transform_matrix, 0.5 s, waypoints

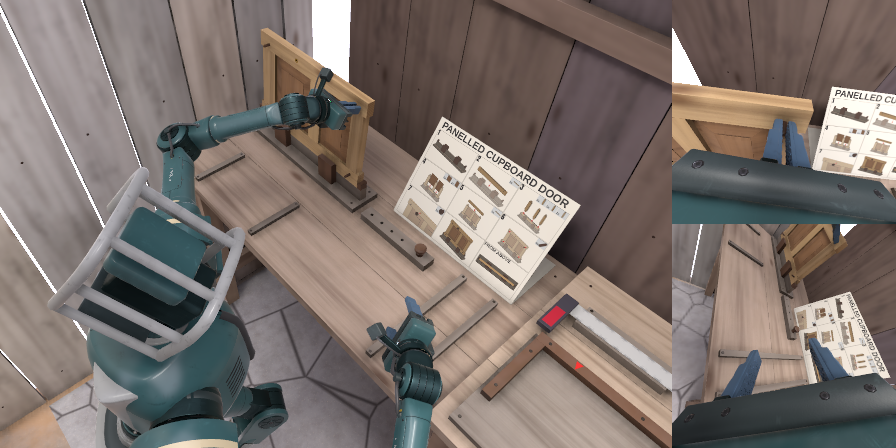R 462 10 224, 16 87 -46, 53 32 79, 67. L 496 571 317, 78 45 -43, 45 -88 -11, 7. Base. Camera 206 -525 1170, 14 64 -75, 98 -21 1
right matrix: -0.832 0.530 0.165 0.462 0.374 0.317 0.872 0.010 0.409 0.787 -0.462 0.224; gripper: 0.067
left matrix: 0.428 0.454 0.782 0.496 0.110 -0.885 0.453 0.571 0.897 -0.108 -0.428 0.317; gripper: 0.007
base: 0.000 0.000 0.000

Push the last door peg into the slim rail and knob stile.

right matrix: -0.835 0.526 0.158 0.462 0.366 0.318 0.875 0.010 0.410 0.788 -0.458 0.225
left matrix: 0.421 0.455 0.785 0.492 0.103 -0.884 0.457 0.570 0.901 -0.111 -0.419 0.317; gripper: 0.000
base: 0.000 0.000 -0.001
